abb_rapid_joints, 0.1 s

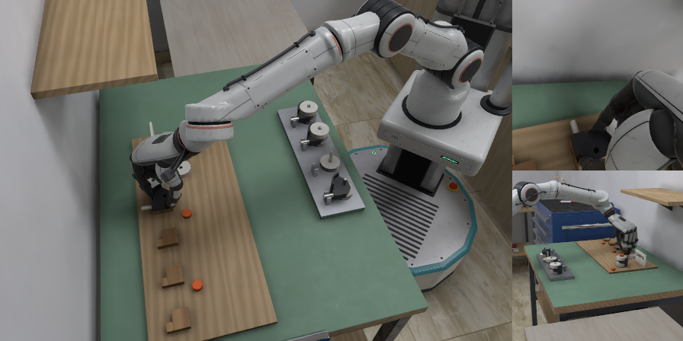R joints 25 51 53 -53 66 60, 764 -428 46, 12 1 -99, 7 -100 0, 23, tips 21 35 176, 22 96 178, 9 62 97, -14 57 87, -30 56 78. Torso joints 384. Base. Camera 1125 85 827, -53 -36 -77, -55 84 -1
MoveAbsJ [24.9,51.3,52.6,-53.3,66.3,60.2], vmax, fine, tool0;
g_MoveTo 22.8;
Set_thumb [21.4,34.9,176.3];
Set_index [21.7,96.4,178.1];
Set_middle [9.2,61.7,96.6];
Set_ring [-13.6,57.0,86.6];
Set_little [-29.5,56.2,77.9];
Set_torso [383.9];
Set_base [0.0,0.0,0.0];

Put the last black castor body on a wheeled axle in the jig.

MoveAbsJ [24.9,50.4,51.6,-53.2,68.1,58.4], vmax, fine, tool0;
g_MoveTo 8.2;
Set_thumb [22.3,53.1,171.7];
Set_index [23.9,78.1,173.8];
Set_middle [9.2,61.7,92.6];
Set_ring [-14.6,58.0,82.6];
Set_little [-29.5,57.3,74.9];
